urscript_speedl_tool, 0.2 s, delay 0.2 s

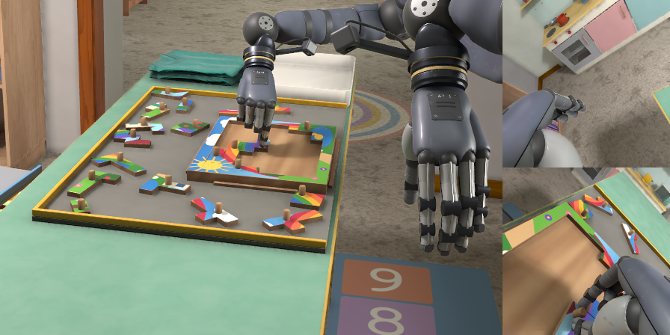R 49 549 1560, -2 100 -2, 2 -2 -100, 4, tips 15 33 124, 16 59 126, 6 44 71, -10 40 63, -21 39 57. L 200 364 807, 0 100 0, -2 0 100, 96, tips 15 12 123, 21 -106 124, 4 -106 125, -13 -107 122, -28 -104 102. Base. Camera 595, 2 37 93, 100 -5 0

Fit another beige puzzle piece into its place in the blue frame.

speedl(in_tool([-0.034, 0.033, -0.074, 0.00, -0.01, 0.13]), a=5) # right
rq_move(209) # right
set_thumb([0.000, -0.006, 0.000]) # right
set_index([0.000, 0.000, 0.000]) # right
set_middle([0.000, 0.000, 0.005]) # right
set_ring([0.000, 0.000, 0.005]) # right
set_little([0.000, 0.000, 0.005]) # right
speedl(in_tool([0.000, 0.000, 0.000, 0.00, 0.00, 0.00]), a=5) # left
rq_move(0) # left
set_thumb([0.000, 0.000, 0.000]) # left
set_index([0.000, 0.000, 0.000]) # left
set_middle([0.000, 0.000, 0.000]) # left
set_ring([0.000, 0.000, 0.000]) # left
set_little([0.000, 0.000, 0.000]) # left
set_base([0.000, 0.000, 0.00])
